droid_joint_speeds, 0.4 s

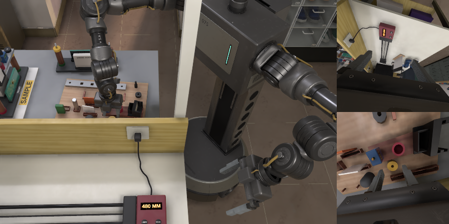R joints 98 18 -124 97 -58 4 121, 523 -172 61, -1 0 -100, -72 69 0, 50. L joints 148 75 -123 108 -72 21 95, 499 455 383, 47 -33 -82, 57 82 0, 110. Torso joints 746. Base. Camera 867 605 1226, -38 -44 -81, -79 61 4

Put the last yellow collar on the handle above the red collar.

[-0.01, -0.01, 0.00, -0.02, 0.00, 0.01, 0.00, 0.54, 0.00, 0.00, 0.00, -0.01, 0.00, 0.00, -0.01, 0.00, -0.002, 0.000, 0.000, 0.000]
